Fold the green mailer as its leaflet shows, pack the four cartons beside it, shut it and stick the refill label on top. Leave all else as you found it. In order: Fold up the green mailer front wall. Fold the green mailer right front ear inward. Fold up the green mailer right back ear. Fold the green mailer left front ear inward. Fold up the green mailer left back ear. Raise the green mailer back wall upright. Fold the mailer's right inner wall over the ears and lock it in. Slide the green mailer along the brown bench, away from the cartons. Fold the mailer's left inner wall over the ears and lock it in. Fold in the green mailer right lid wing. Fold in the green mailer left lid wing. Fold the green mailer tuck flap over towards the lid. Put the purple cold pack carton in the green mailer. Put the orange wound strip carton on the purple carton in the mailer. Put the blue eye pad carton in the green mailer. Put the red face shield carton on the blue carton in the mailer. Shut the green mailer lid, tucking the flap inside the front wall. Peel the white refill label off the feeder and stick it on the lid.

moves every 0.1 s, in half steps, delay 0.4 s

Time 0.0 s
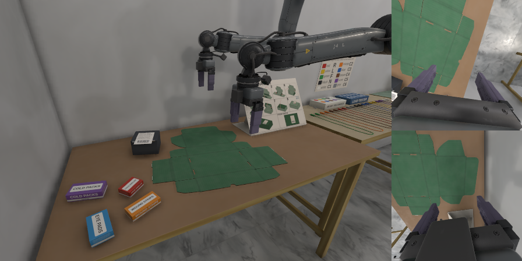C524 R512549487500600500460500592094e603501495 L539562394500600500539500408094e628495385

hold
L496498499499502503500
L481492494496510508500
L458480486490524516500
L434466484483542526500
L418456487479558534500e476488438
L413450492476572537500e471480423
L422448500474584536500e472472414
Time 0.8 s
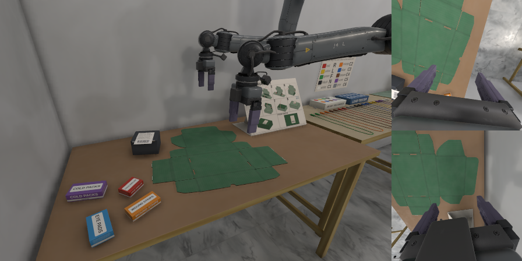C524 R513549487500600500460500592094e603501495 L535561393496600498534499406094e627495384

L449458510474594529500e472464408
L482480510475600519500e474456401
L521502500475600506500e477446398
L560524478476596491500e483440401
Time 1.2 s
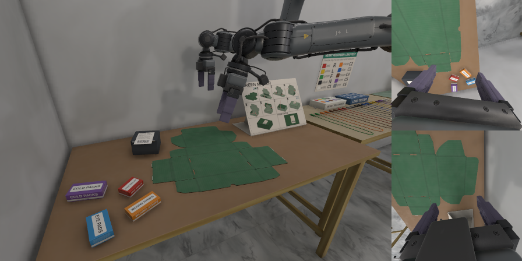C524 R512549487500600500460500592094e603501495 L518551391467594490488485402094e622492371

L593538451478588478500e489436407
L617542426481574466500e496436415
L629538410485560461500e500438429
L625526405489546459500e504444440
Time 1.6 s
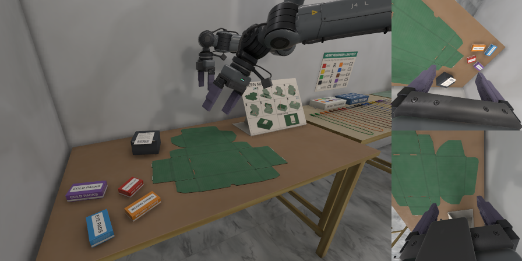C524 R512549487500600500460500592094e603501495 L517548391454589502428464440094e616482350

L610514412490534463500e504452453
L585506432495522470500e504466467
L555502457498512480500e503480482
L525500481e498490494
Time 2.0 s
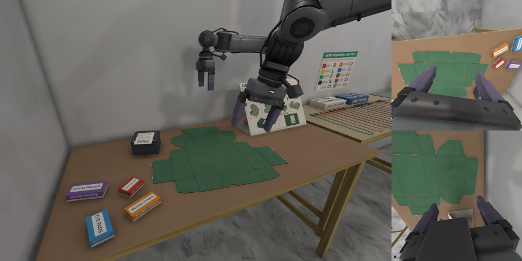C524 R512549487500600500460500592094e603501495 L542556375480598508402481490094e616469331

hold
L500500500499500498500
hold
hold
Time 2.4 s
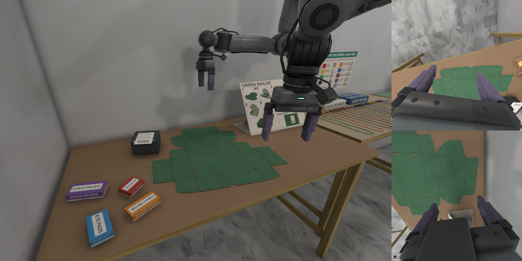C524 R512549487500600500460500592094e603501495 L558557362499600506400499505094e617461323

R499500498
R492498494501498502500
R483494487502496508500
R473490475504494511500
R466488465504490513500
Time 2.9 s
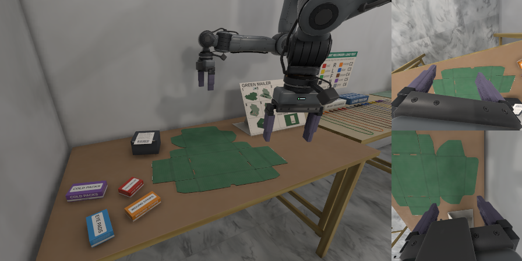C524 R512549487500600500460500592094e603500495 L559557362501600505400500505094e617460323

R458484455504486518500
R454484443503484522500
R454482431502482525500
R457480419502480525500
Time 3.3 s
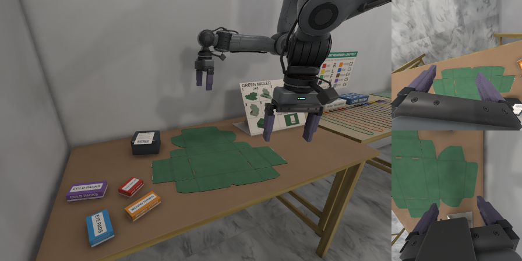C524 R509548484495600502458496591094e601500496 L559557362501600505400500505094e617460323

R464482409500476525500e469494521
R473484397496472527500e468492525
R488492390493470525500e468490525
R505502385492468521500e466490526
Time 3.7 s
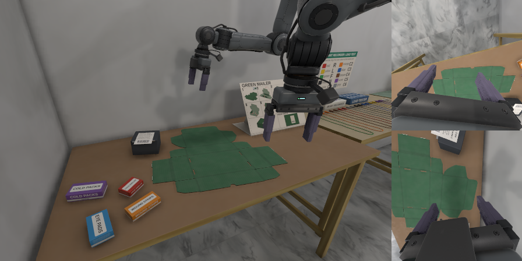C524 R499544472479598503449487585094e596499499 L559557362500600505400500505094e617460323

R528514386490464516500e467488528 L500500500
R551526391489462510500e467484529
R578540397486462502500e469484527
R604552399486464494500e470486518
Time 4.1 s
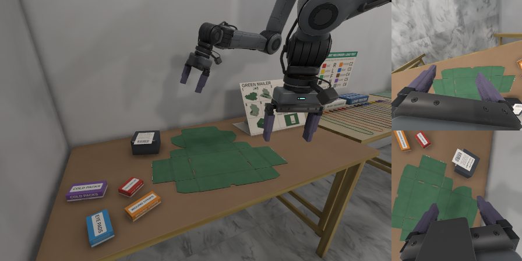C524 R493541450461592496436476573094e588497504 L559557362500600505400500505094e617460323

R632556396484464484500e471488501
R660552391485468473500e472492480
R684540386487472466500e473496456
R703522380490472463500e476496432
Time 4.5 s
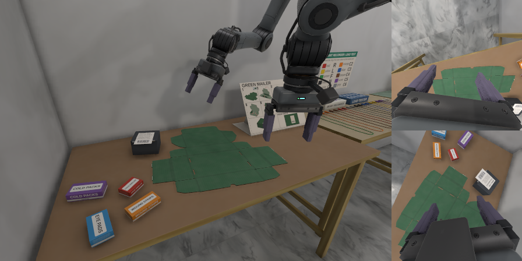C524 R504547426457587477421475556094e580494510 L559557362500600505400500505094e617460323

R711504385496474461500e477494411
R711490398501476464500e479490397
R699482425507476470500e484486392
R681482454516476478500e488478390
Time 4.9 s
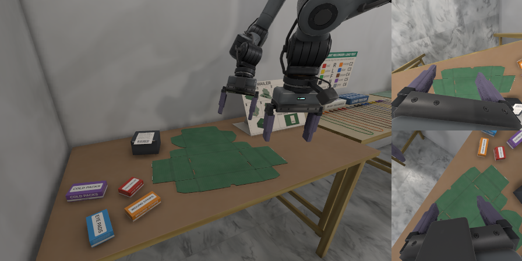C524 R538558402480589460407495537094e574492506 L559557362501600505400500505094e617461323

R651486480520478485500e491472396
R625490502523482493500e495468405
R597496519523484501500e498466415
R570500528523486505500e500466422
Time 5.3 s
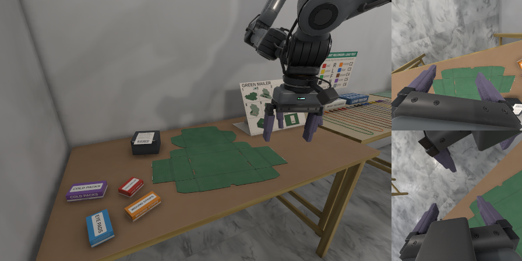C524 R583557381510591460404519519094e570490486 L559557362501600505400500505094e617460323

R546502531522490510500e503466430
R527502531521492512500e505468437
R514502529519494513500e506470448
R504502526515496514500e507474458
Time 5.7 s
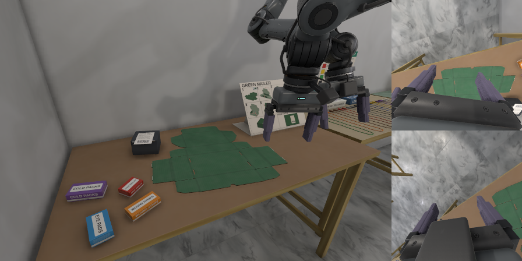C524 R611556381519595477403522509094e568484466 L559557362501600505400500505094e617460323

R498502520511496513500e507480468
R496502514507498510500e505486477
R497500509506500506500e503490484
hold
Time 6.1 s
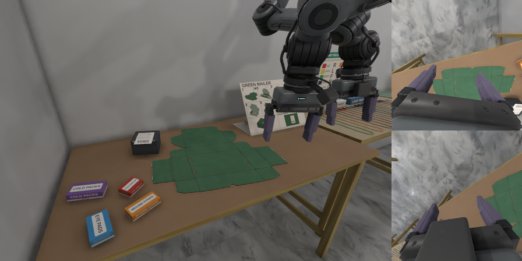C524 R618557388511599493401512506094e569477453 L559557362501600505400500505094e617460323

hold
hold
B500501498
B501503492
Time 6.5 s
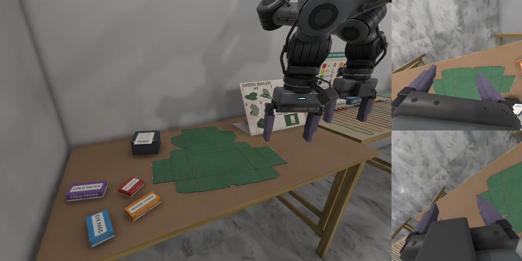C524 R617557392504600500400504505094e570474447 L559557362501600505400500505094e617460323

B502507484
B502511476
B503514469
B504517462
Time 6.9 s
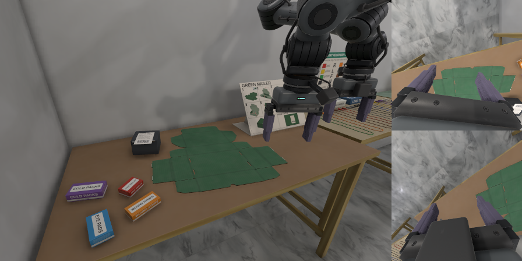C524 R617557392503600500400503506094e570473447 L558557362501600505400500505094e616460323

B505519455
B506522449
B507525443
B507527438
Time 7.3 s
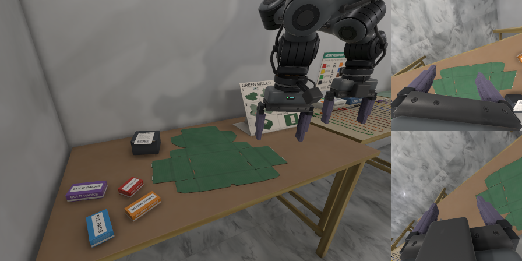C524 R614557389504600500401504514094e571473448 L553557364501600505401500513094e609460321

B508529433
B509531428
B509533425
B509534422
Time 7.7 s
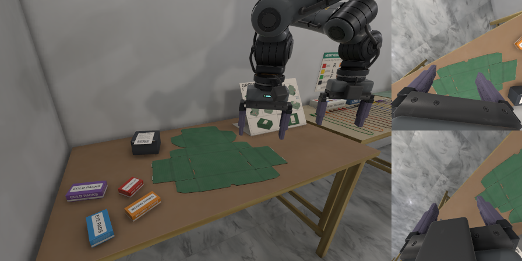C524 R607557384503600499405504530094e574473449 L542557369502600505404500530094e592460318

B510534420
B510535419
B510535419
B510535419
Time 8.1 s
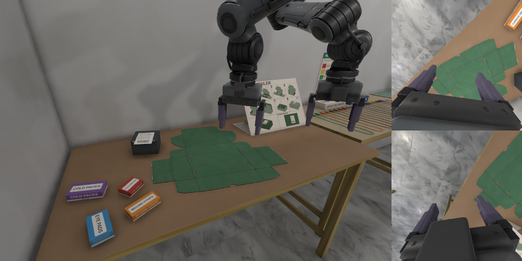C524 R596557379503600498414504550094e579473450 L530557379503600505414500550094e567460318

B510535419
B510534421
B510533424
B509531428
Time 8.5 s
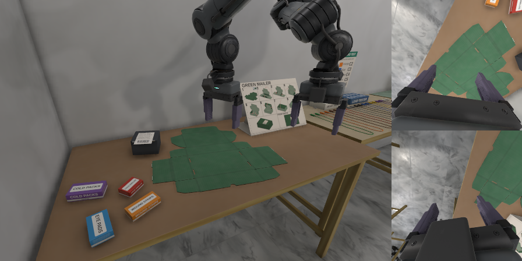C524 R583557376503600498429504570094e584473450 L519557393504600504429500570094e540460325

B508530432
B507528436
B507525441
B506523446
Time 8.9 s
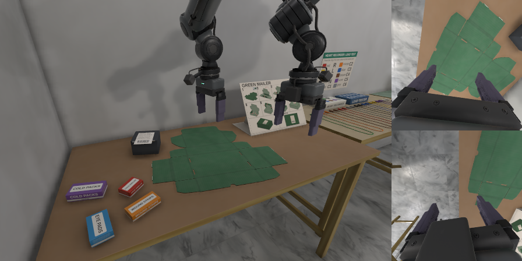C524 R569557378502600497448504585094e588473448 L512557409505600503448500585094e515460338

B505521453
B504518459
B504514466
B503511474
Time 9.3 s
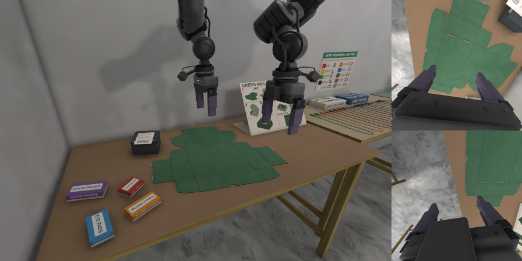C524 R560557381501600497465504594094e592473446 L509557423505600502465500594094e498460353

B502508482
B501505489
hold
hold
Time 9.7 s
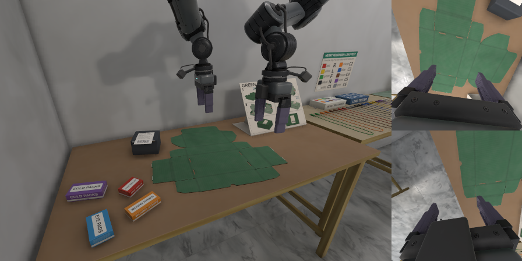C524 R554557384501600497477504597094e594473445 L509557432505600501477500597094e489460364

hold
R500504500 L500504500
R500516500e500516500 L500516500e500516500
R500530500e500532500 L500530500e500532500
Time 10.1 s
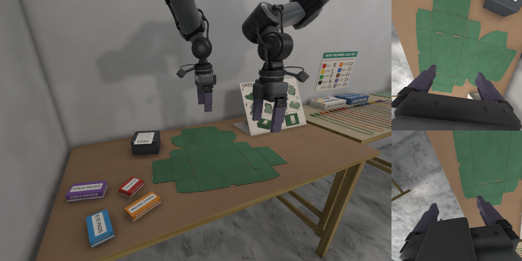C524 R553557384501600497480504598094e594473444 L509557434505600501479500598094e486460368

R502540499e500540500 L502540499e500540500
R500548500e502542499 L500548500e503542501
R500550500e502542499 L500550500e503544501
R500542500e500542500 L500544500e500542500
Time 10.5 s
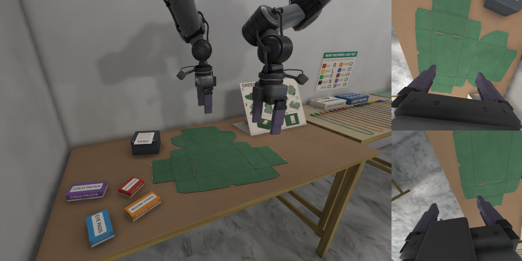C524 R553560384501600497479503598094e594475444 L509560434505600501479500598094e487462368

R498542501e500542500 L500542500e500542500
R498542501e500542500 L500540500e500542500
R502540499e500542500 L500540500e500542500
R500540500e500542500 L500542500e500542500
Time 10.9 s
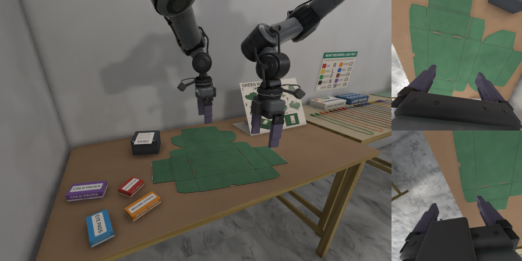C524 R553570384501600497479504598094e595484444 L509571434505600501479500598094e487471368

R500542500e500542500 L500542500e500542500
R500540500e501540502 L500540500e500540500
R500538500e501538502 L500538500e500538500
R500536500e500538500 L500536500e500538500
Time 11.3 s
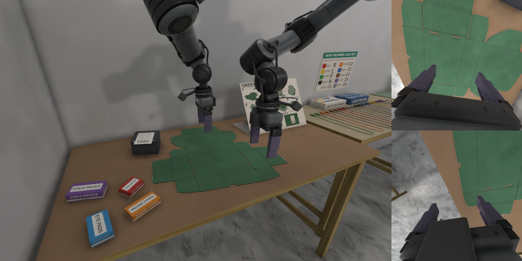C524 R553579384501600497479504598094e595493444 L509580434505600501479500598094e487481368

R500530500e499536503 L500530500e497536499
R500518500e497528503 L500518500e496526499
L498506501
hold
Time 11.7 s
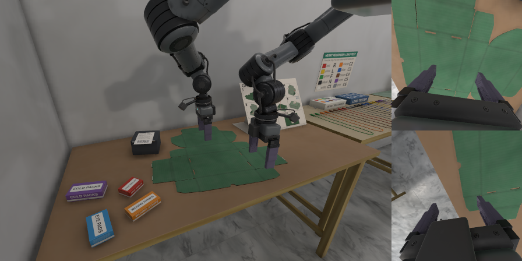C524 R553588384501600497479504598094e595502444 L509589434505600501479500598094e487490368

hold
hold
hold
R500522500500500500460 L501546497500500500472
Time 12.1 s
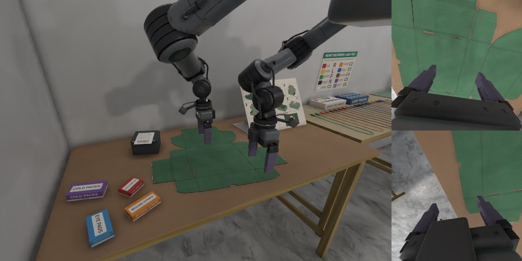C524 R553591384501600497479503598094e594508444 L509592434505600501479500598094e486495368

R502542499500500500460 L503590495
R506548498500500500460 L506600494500498500500
R504546499 L502584499
R502546499 L498554501
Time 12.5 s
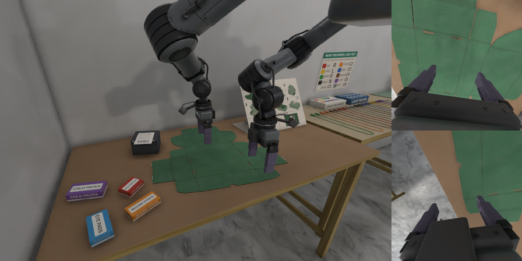C524 R553592384501600497479504598094e594508444 L509593434505600501479500598094e486495368

R501544497500498500460 L499528498
R499526498500498500460 L499514498
R500508500498500501460 L501510496
R501502502500500500460 L502512493
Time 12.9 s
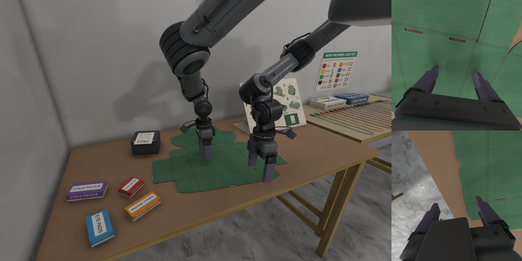C524 R553603384501600497479503598080e596511442 L509613433505600501478501598076e493503371

R500500500500500500470 L504514492
L504516492
hold
hold
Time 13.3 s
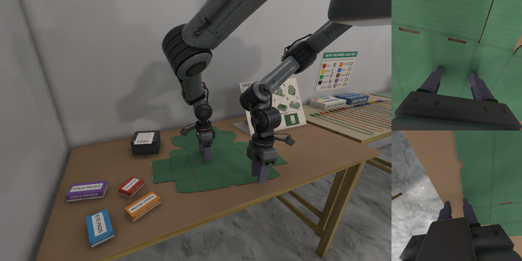C524 R554608384501600497479504598022e597512440 L509615433505600501478500598066e495504371

hold
hold
R504500499
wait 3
R502524499 L505518488
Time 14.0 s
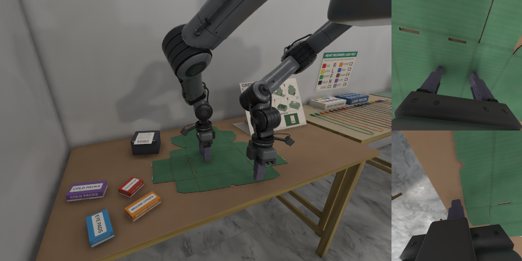C524 R553607384501600496479504598000e597512440 L509615433505600501478500598066e495504371

R502546499 L506522486
R504540501 L508522485
R503522501
R502510506
R501502508
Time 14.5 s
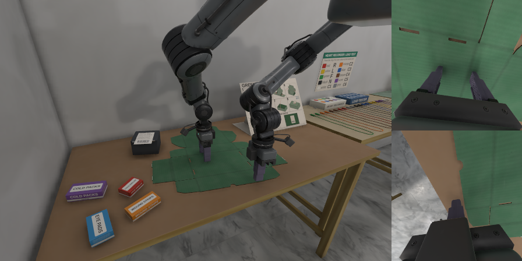C524 R553609384501600496479504598000e597513440 L509615433505600501478500598066e495504371

R499500511
R501498508
R501490510
R500480513
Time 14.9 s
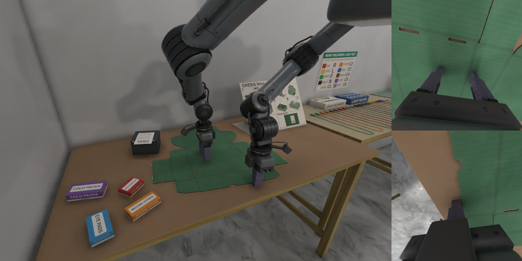C524 R553615385501600496479504598000e598514438 L509615433504600501478500598066e495504371

R498466520e493486525
R494456527e494480533
R491454539e497480537
R489456545
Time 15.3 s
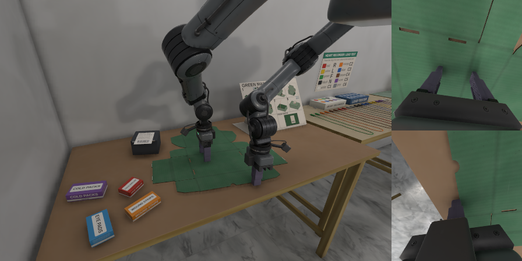C524 R553614386501600495478505598000e598513439 L509615433504600501478500598066e495504371

R486466555505502503500
R484478562
R484494568508502504500
R484508573514502504500
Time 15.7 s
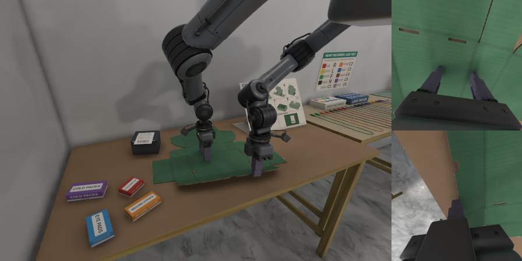C524 R553606390502600495478506597000e597510445 L509615433504600502478499598065e495504371

R484524573525502507500
R491522556530500507500
R495518542527500506500
R497518530520500504500
